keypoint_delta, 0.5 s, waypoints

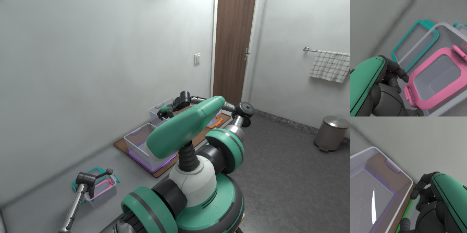R -91 622 923, -11 99 8, -81 -14 57, 22, tips 17 21 107, 17 73 108, 6 43 74, -10 41 66, -21 40 60. L -471 810 594, -10 99 -9, 61 -1 -79, 35, tips 15 -12 125, 15 -81 126, 6 -44 74, -10 -40 66, -21 -39 60. Base. Camera 866, -3 54 84, 100 6 0

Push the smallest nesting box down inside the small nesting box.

R500500500503500497496499502t500500500i500500500m500500500r500500499l499500500 L500500500490501511507500487t500492499i500509500m500500499r500500499l501500500 B500500500
